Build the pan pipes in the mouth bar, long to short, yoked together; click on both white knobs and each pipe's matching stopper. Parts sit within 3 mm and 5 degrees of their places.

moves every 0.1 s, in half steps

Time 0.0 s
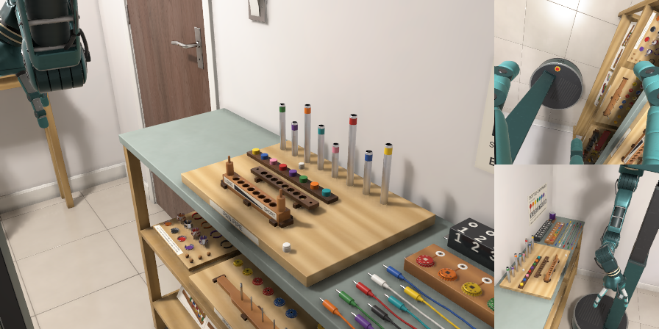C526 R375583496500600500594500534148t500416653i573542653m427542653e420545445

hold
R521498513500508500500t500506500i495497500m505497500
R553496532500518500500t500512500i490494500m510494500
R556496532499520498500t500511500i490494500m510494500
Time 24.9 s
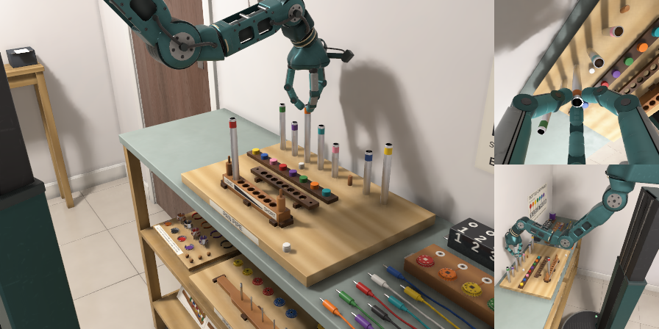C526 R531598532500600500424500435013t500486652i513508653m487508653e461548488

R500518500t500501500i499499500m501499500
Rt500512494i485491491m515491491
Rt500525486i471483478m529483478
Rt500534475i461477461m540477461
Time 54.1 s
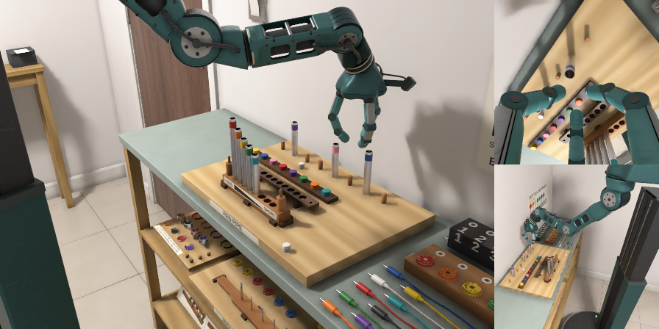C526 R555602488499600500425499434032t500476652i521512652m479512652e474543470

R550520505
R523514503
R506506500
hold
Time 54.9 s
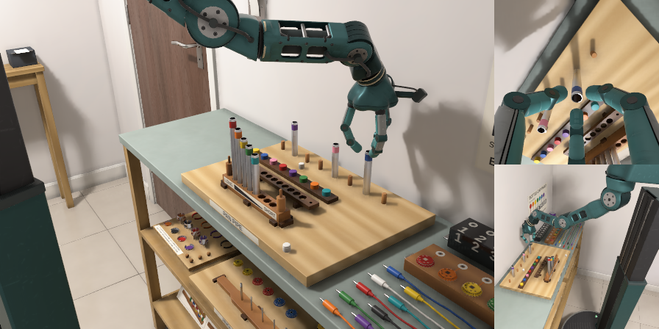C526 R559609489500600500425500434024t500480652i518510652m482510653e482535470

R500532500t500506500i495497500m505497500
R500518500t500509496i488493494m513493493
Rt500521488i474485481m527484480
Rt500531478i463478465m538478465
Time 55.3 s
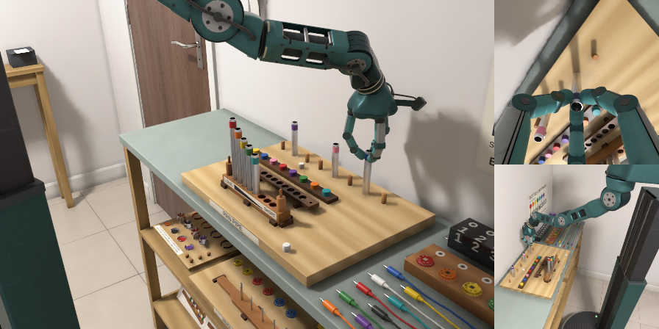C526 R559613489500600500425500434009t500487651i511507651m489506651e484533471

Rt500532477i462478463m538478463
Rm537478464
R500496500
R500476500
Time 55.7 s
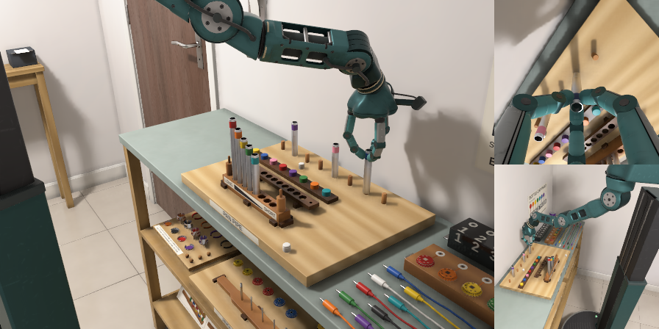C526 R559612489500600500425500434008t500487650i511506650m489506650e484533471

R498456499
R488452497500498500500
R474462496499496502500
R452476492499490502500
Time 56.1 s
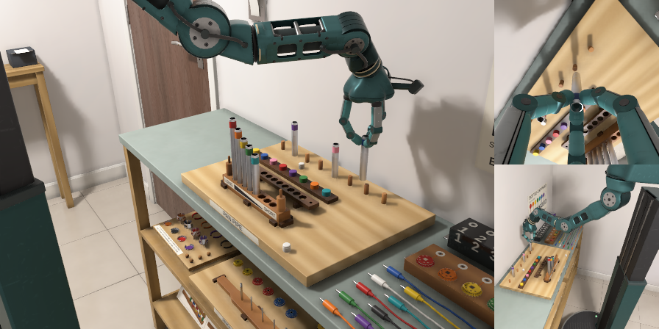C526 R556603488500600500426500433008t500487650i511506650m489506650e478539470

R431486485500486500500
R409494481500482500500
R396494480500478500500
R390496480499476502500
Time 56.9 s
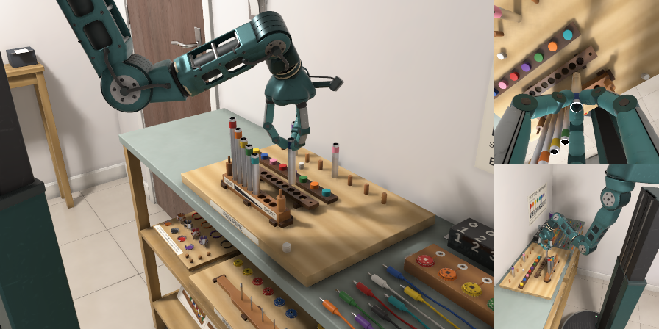C526 R514600481502600500449501414008t500488650i511506650m489506650e443561464

R406500482501484503500
R428510486501490503500
R454516492
R478512496
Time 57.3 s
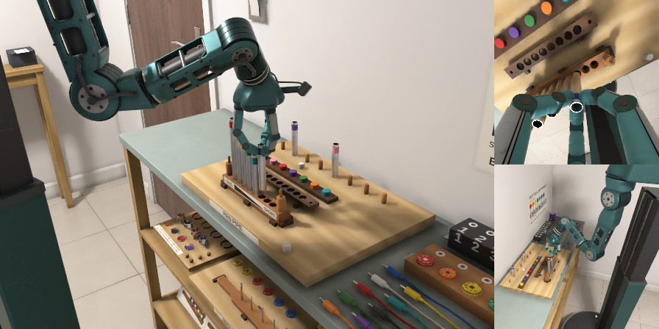C526 R501602478501600500454501411008t500488650i511506650m489506650e430564463

R494506500499500502500
R500502500
hold
hold
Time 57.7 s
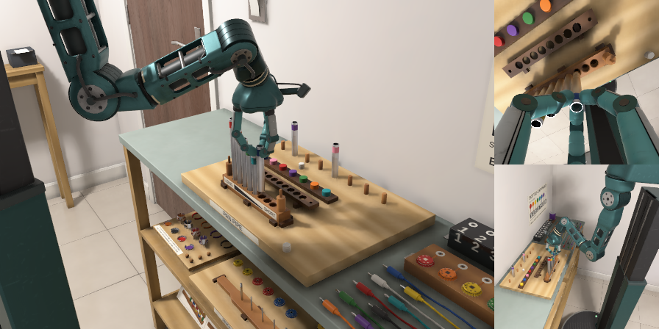C526 R501602478500600500454500411008t500487650i511506650m489506650e429564463

hold
R501510498
R501518498
R501520498
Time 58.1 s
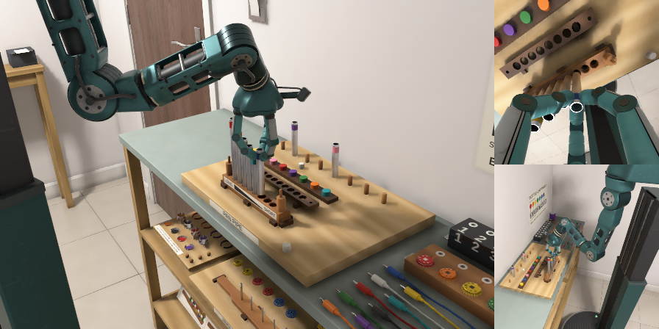C526 R501605478500600500454500411008t500488650i511506650m489506650e429564463

R500516500
R500514500
R500510500
R500506500
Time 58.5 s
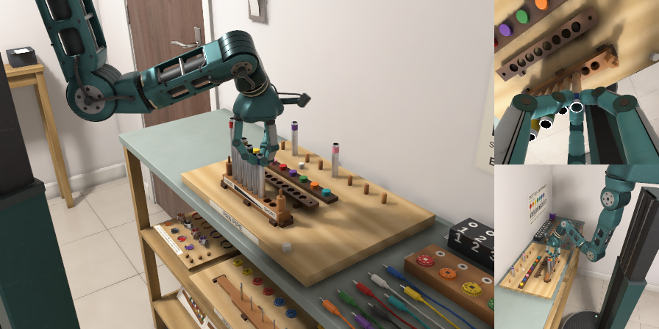C526 R501607478500600500454500411008t500488650i511506650m489506650e428564463

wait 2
R500500500
R500502500t500524485i470482475m530483476
R500518500t500509496i488493494m511493494
R497530501t500499500i500500501m500500501
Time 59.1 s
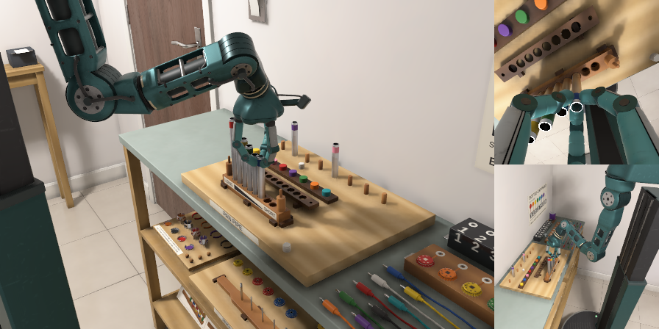C526 R501609478500600500454500411009t500487650i511506651m489506651e428564463

R497524501t500499500i501500500m499500500
Rt500499499i501501499m499501499
R500502500t500499499i501501499m499501499
R500496500t500494500i505503500m495503500
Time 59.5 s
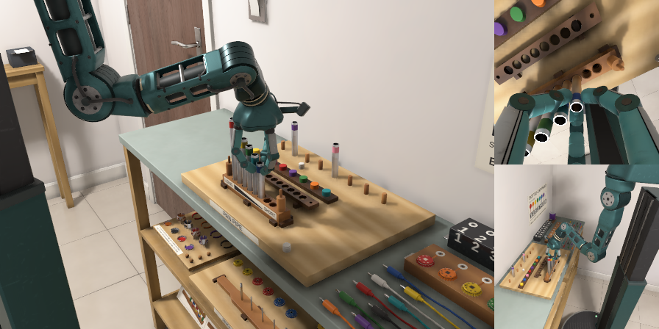C526 R501612478500600500454500411014t500484650i513508651m487508651e427564463

R500470500t500491501i508504500m492504500
R502440501t500492502i507504501m493504501
R503428503500502500500t500496501
R503432510500504500500t500499501
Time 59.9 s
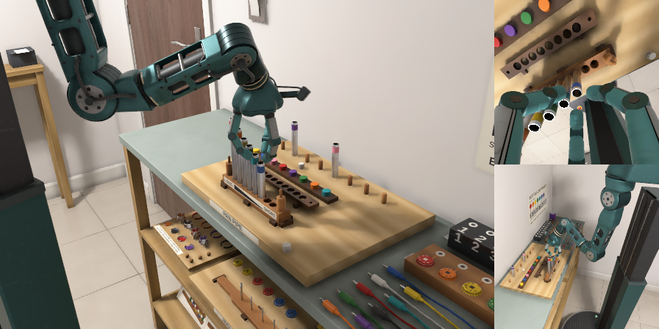C526 R501602478501600500454500411031t500476652i520512652m480512652e429564463

R509452527500506500500
R517476550499506502500
R528498576499508502500
R533510595500512500500
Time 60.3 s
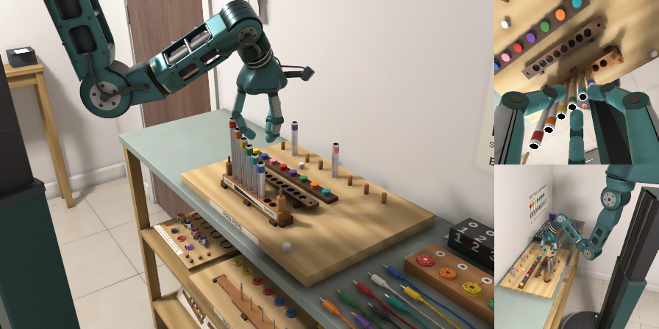C526 R504596488500600500450500414031t500476652i521512652m479512652e434563465

R538516605501514498500
R538518610501514498500
R538518610501514498500
R538516610503514499500
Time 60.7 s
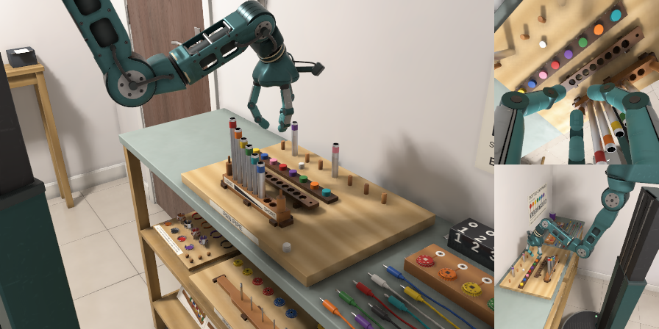C526 R512600510500600499441499419031t500476652i521512652m479512652e443560473

R539516608503514499500
R539518608501514498500
R538518605501512498500
R534518598501510498500
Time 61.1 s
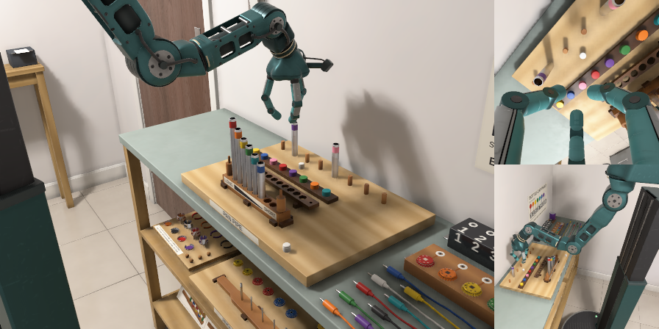C526 R520603532500600499434499425031t500476652i521512652m479512652e453554485

R526520575
R517524550
R508518523
hold
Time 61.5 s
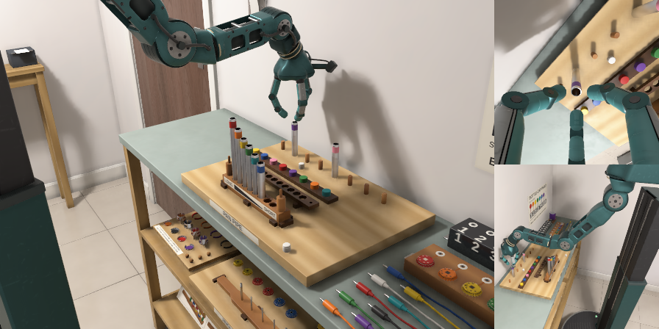C526 R524607544500600499432499427031t500476652i521512652m479512652e458548493

hold
hold
hold
hold
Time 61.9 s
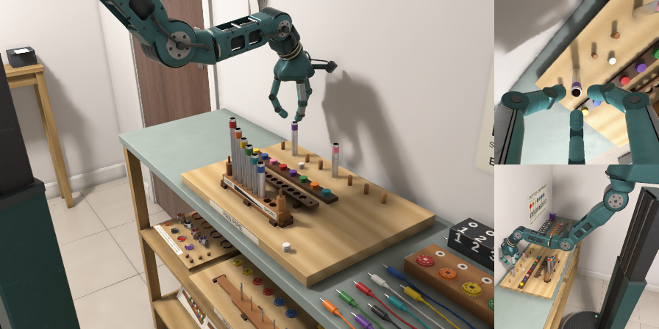C526 R524607543501600500432500427031t500476652i521512652m479512652e458549492

R502500501
R502500501
R502500501
hold
hold
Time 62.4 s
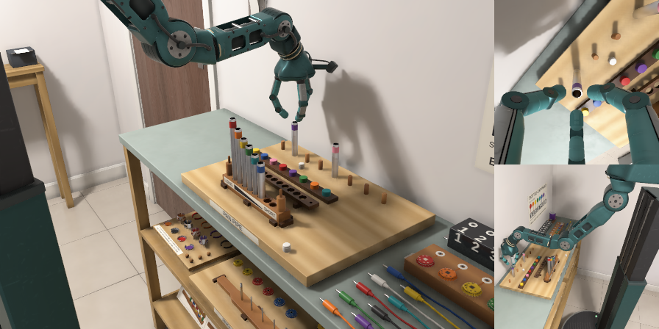C526 R524607544501600500432500427031t500476652i521512652m479512652e458548492

R500518500t500505500i496498500m504498500
R500534500t500511500i491495500m509495500
R498540499t500511500i491495500m509495500
R500532500t500504498i496498498m504498498
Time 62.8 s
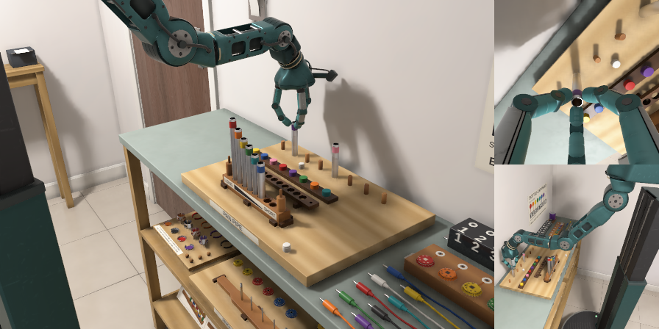C526 R524614544500600499432500427014t500486653i514508652m486508652e459548493

R500518500t500515492i482489489m518489489
Rt500526483i468482475m532482475
Rt500533477i461478464m538478464
hold
Rm537479465
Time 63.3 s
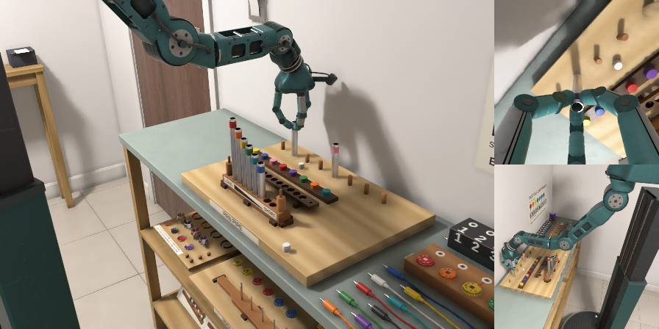C526 R524615544501600500432500427008t500488650i511506650m489506650e459548493

R500496500i463479465
R500476500
R499454497
R497450486
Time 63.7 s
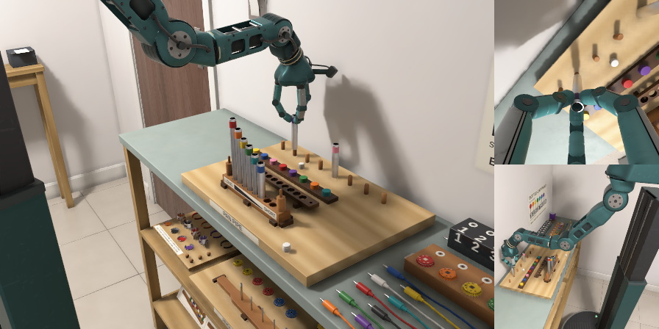C526 R524609543501600500432500427008t500488650i511506650m489506650e458549492

R497462471500498500500
R492478443499494502500
R489488418499490502500
R489494399499488502500
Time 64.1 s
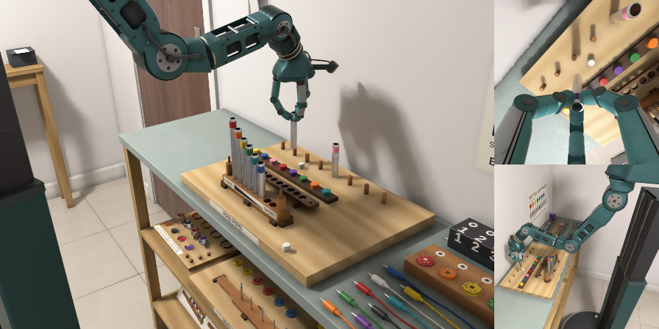C526 R523605530501600500436500423008t500488650i511506650m489506650e455553486

R487496387500486500500
R486496383500486500500
R486496385499486502500
R485496386499486502500
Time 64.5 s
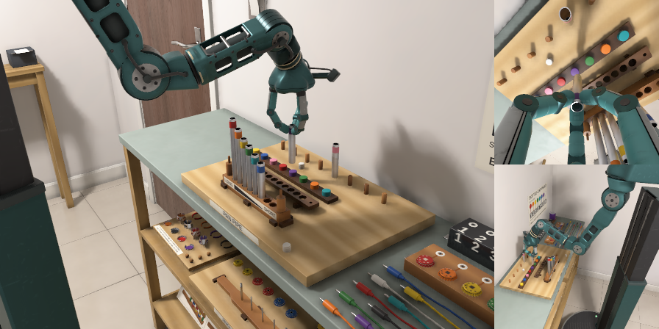C526 R520603506501600500444501417008t500488650i511506650m489506650e448558474

R484498384499486502500
R479498386499488502500
R470498391497488501500
R453498408498490499500
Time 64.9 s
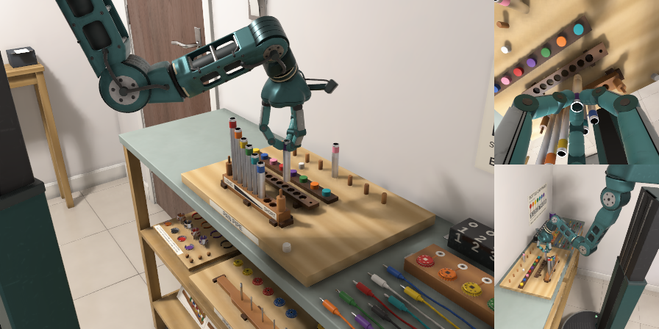C526 R514603483501600500452501412008t500488650i511506650m489506650e442561465

R443500428500492500500
R446508453499496502500
R460514471
R479512487
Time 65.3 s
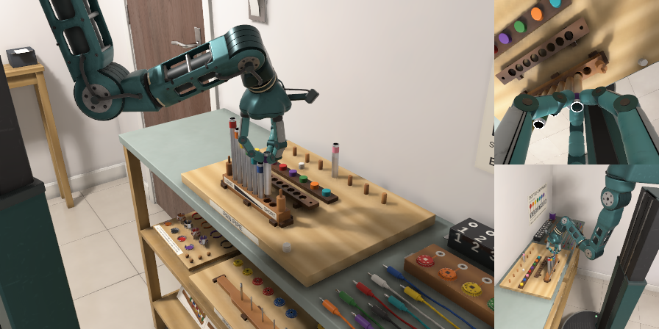C526 R504605474501600500454501411008t500488650i511506650m489506650e432563463

hold
hold
hold
hold
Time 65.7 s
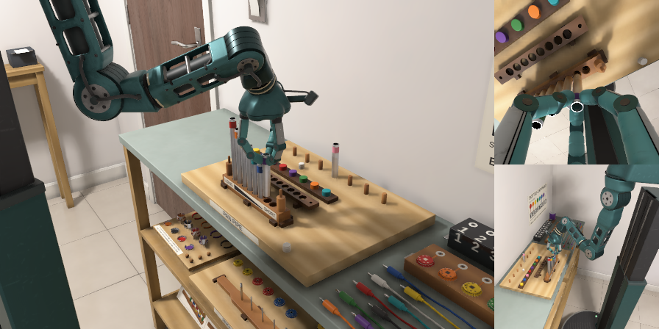C526 R504605474500600500454500411008t500488650i511506650m489506650e432563463

R498500499
hold
hold
R502508501
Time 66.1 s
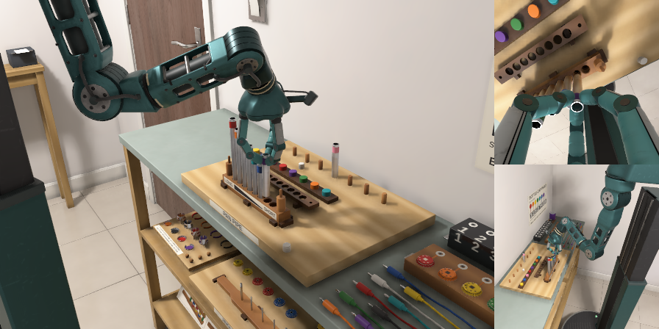C526 R504605474500600500454500411008t500488650i511506650m489506650e432563463

R501516503
R501518503
R500514500
R500512500
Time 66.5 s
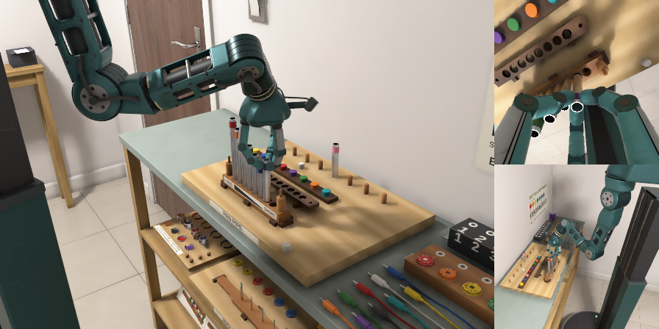C526 R504608474500600500454500411008t500488650i511506650m489506650e431563463

R500512500
R500508500
hold
R500500500
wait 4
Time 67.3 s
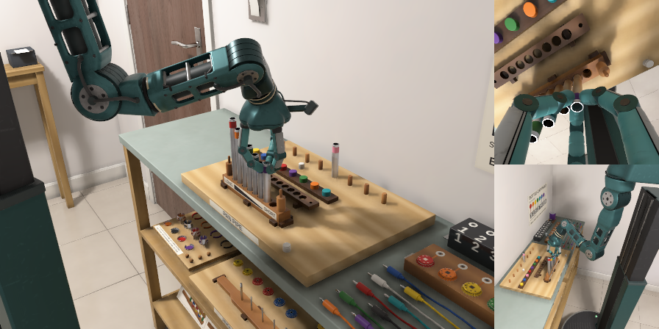C526 R504610474500600500454500411008t500488650i511506650m489506650e431563463

hold
hold
R498516499t500517490i479487486m521487486
R496530499t500500499i499500500m501500500
R496526499t500499500i501500500m499500500
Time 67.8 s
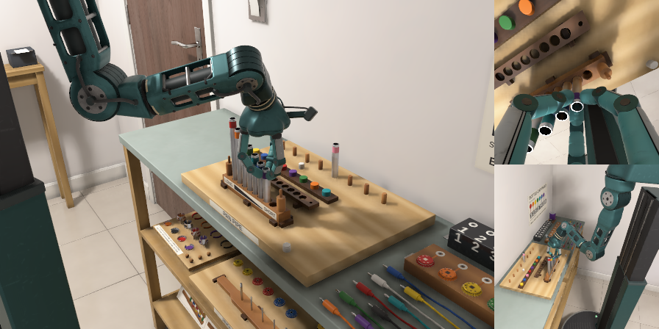C526 R503614474500600500454500411011t500487651i512507651m488507651e430564463

Rt500499500
Rt500499500i501501499m499500499
R500496500t500498499i501501499m499501499
R500474500t500492500i506504500m494504500
R502452501t500491501i508504501m492505501
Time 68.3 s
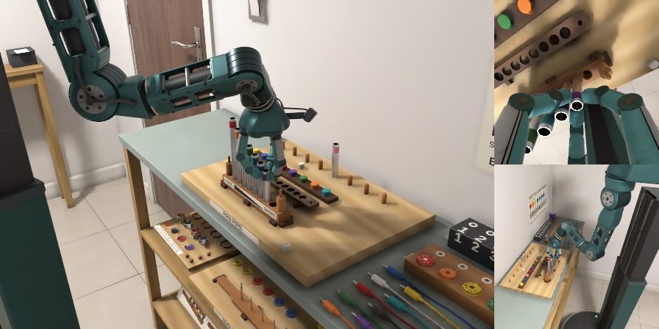C526 R503612474500600500454500411017t500483650i515509650m485509650e430564463

R509446506500502500500i506503502m494503502
R516454515500506500500
R531472530500510500500t500499501
R549490543500514500500
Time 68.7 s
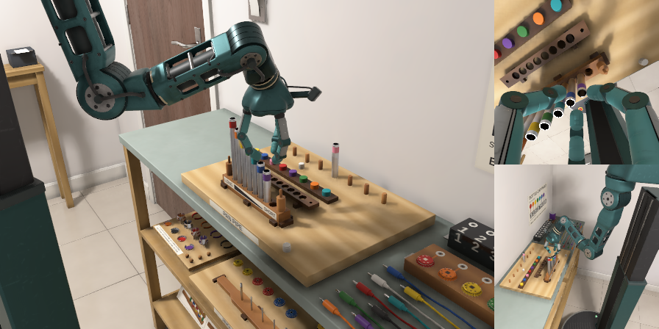C526 R507603477501600500450500413031t500476652i521512652m479512652e434563463

R565502558500518500500
R575506566500520500500
R578508570500522500500
R580508570501522498500
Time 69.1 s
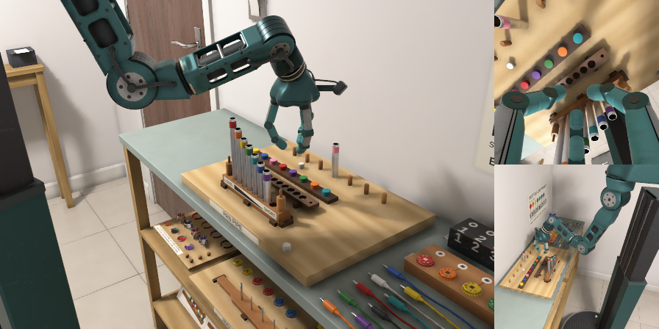C526 R522604490499600500439499421031t500476652i521512652m479512652e447559467

R577508572501522498500
R578508570501522498500
R575510566501520498500
R566512561501516498500
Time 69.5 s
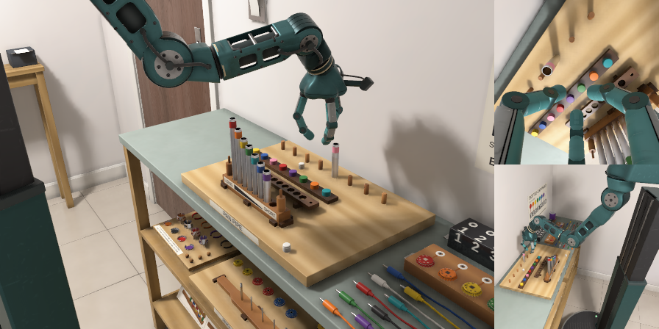C526 R537606504499600500428499431031t500476652i521512652m479512652e461552475

R551516546501510498500
R534518529
R515514512
hold
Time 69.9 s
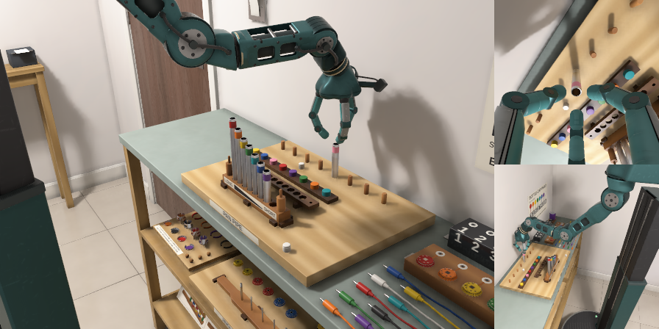C526 R545609511499600500425499434031t500476653i521512652m479512652e469545480

R500500500
R500500500
hold
hold
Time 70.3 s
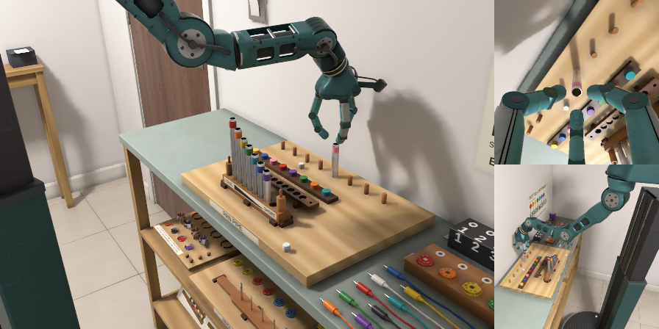C526 R545609511500600500425500434031t500476652i521512652m479512652e469545480

hold
R500514500t500506500i496498500m504498500
R500526500t500511500i491495500m509495500
R500530500t500511500i490494500m510494500
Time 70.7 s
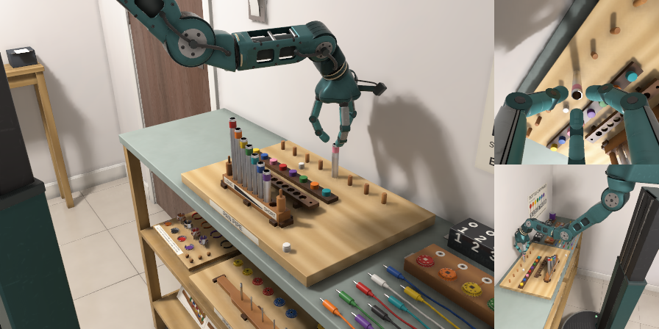C526 R545612511500600500425500434023t500481653i518510652m482510652e470545480

R502524501t500505498i494497498m506497498
R500514500t500516492i480489488m520489488
Rt500527482i468481473m532481473
Rt500533477i462478464m538478464
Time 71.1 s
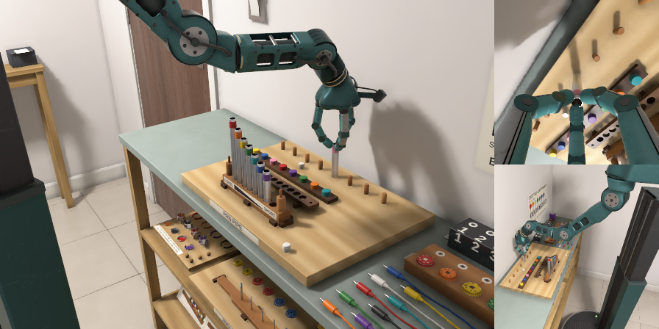C526 R545615511500600500425500434009t500488651i512507651m488507651e470545480

Rt500532476i462478463m538478463
Rt500532476
R500498500
R500476500
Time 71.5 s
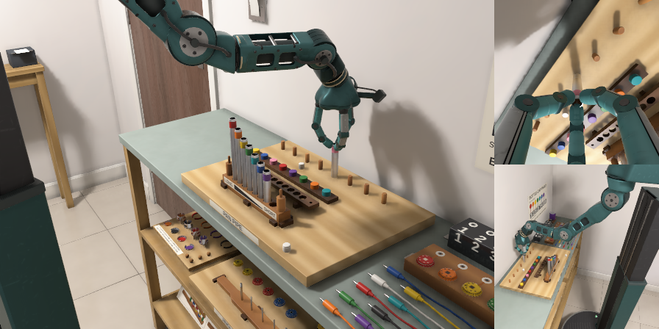C526 R545615511500600500425500434008t500489651i511507651m489506651e470545480

R501456498
R494452493500498500500
R485462483500496500500
R468476468500490500500
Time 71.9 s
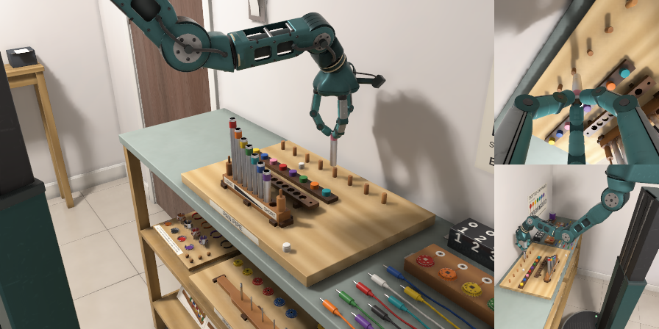C526 R543606509501600500426501433008t500489651i511507651m489506651e467547478

R455484452500486500500
R440492435499482502500
R433494426499478502500
R428496422499476502500
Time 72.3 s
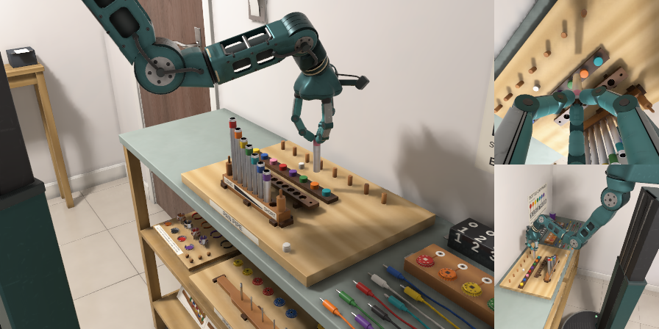C526 R531604495501600500436501423008t500489651i511507651m489506651e456555471

R427496419499476502500
R427498419499478502500
R428498422499478502500
R430498427499480502500
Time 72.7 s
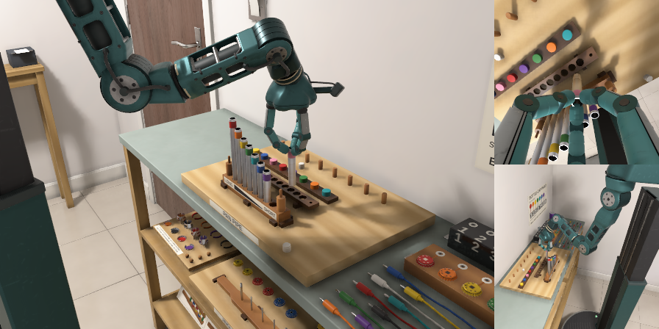C526 R516603479501600500449501414008t500489651i511507651m489506651e443561464

R439500433499484502500
R454508447499490502500
R468516466
R483514483
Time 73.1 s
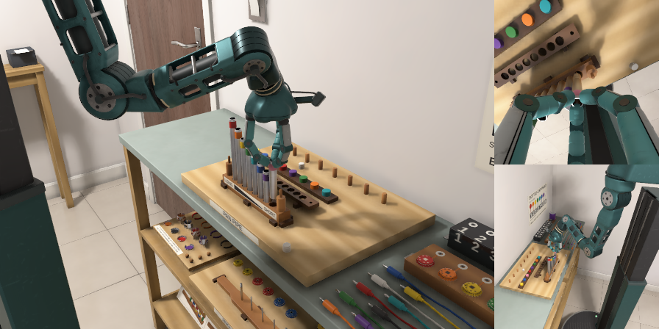C526 R506605470500600500454501411008t500489651i511507651m489506651e435563462

hold
hold
hold
hold
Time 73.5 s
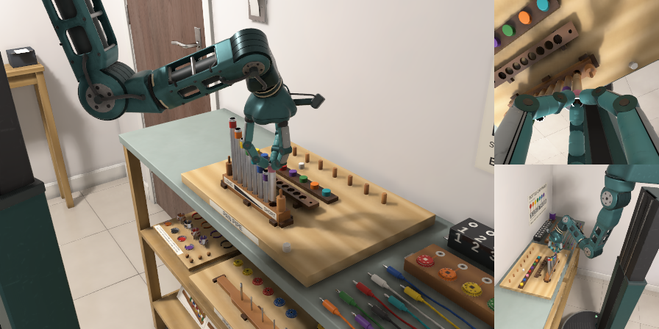C526 R506605469500600500454500411008t500489651i511507651m489506651e434563461

R500506500
R502514501
R500516500
R500514500
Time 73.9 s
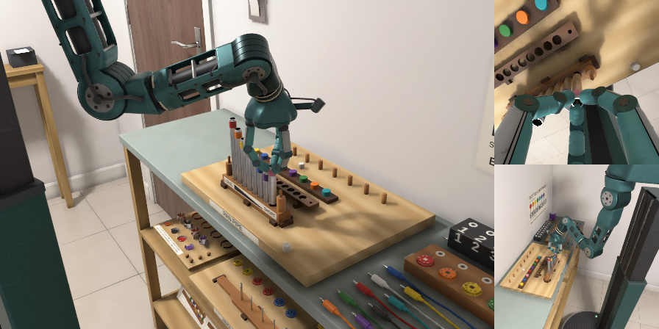C526 R507608469500600500454500411008t500489651i511507651m489506651e434563461

R500514500
R500512500
R500508500
hold
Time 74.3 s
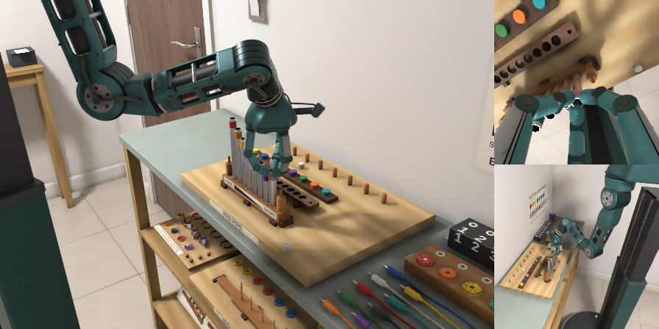C526 R507610469500600500454500411008t500489651i511507651m489506651e434563462

hold
hold
R500516500t500517490i478487485m522487485
R500530500t500501500i499500500m501500500
R499526502t500499500i501500500m499500500
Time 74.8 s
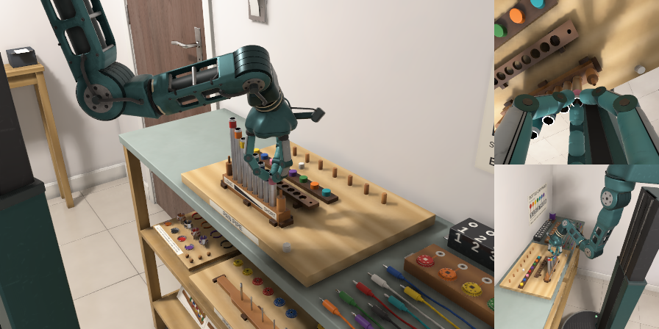C526 R507613469500600500454500411010t500488651i512507651m488507651e434563462

Rt500499500i501501500m499501500
Rt500499499i501501499m499501499
R500496500t500498499i501501499m499501499
R500474500500504500500t500490500i508505500m492505500
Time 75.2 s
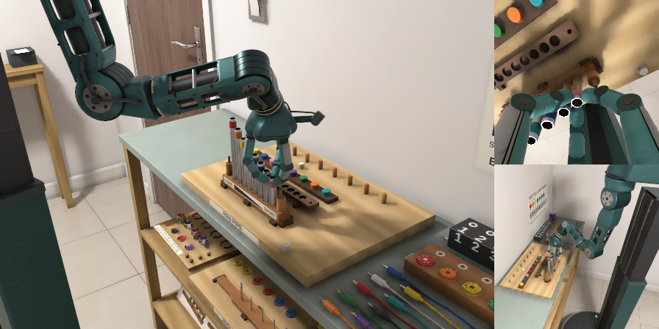C526 R507613470500600500454500411016t500485651i514508651m486508651e433563462

R504450501500510500500t500483501i513508501m486508501
R515450510500522500500t500480501i517510501m483510501
R526464517500532500500t500486501i512507501m488507501
R534482522500538500500
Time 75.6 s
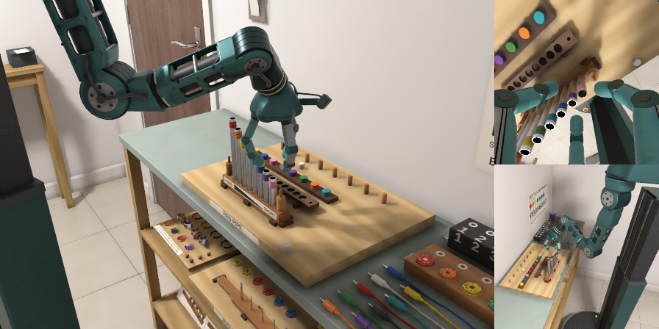C526 R510604472500600500439500421054t500464652i530518652m470518652e435563462

R535492525500540500500
R532504528500540500500
R526512532499538497500
R515526538499530497500
